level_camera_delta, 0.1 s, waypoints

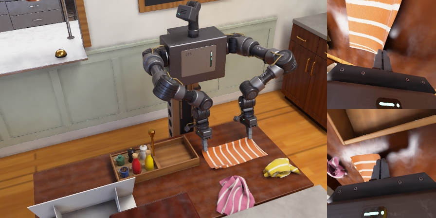R 171 1235 1376, 10 95 -28, -31 30 90, 2. L 427 1234 1466, 10 95 -28, -32 30 90, 2. Base. Camera 1272, -3 57 82, 100 4 0

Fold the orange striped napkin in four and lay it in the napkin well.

R490514532496500498501 L490514530495500498501 B500500501
